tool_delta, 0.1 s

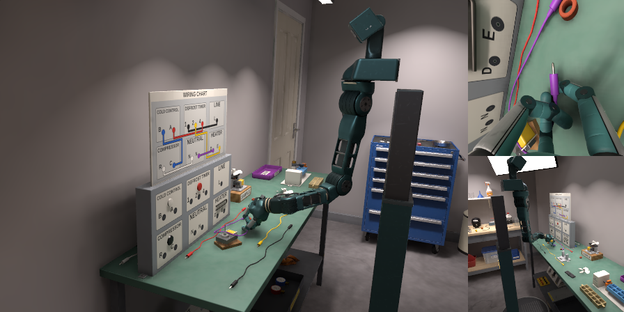R 59 633 1465, -54 79 28, 63 60 -49, 19, tips 0 30 107, 16 9 152, -5 3 145. Base. Camera 1504, 1 21 98, 100 -3 0

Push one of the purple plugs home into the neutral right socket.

R500500500500500500514t500500500i505503501m486508507
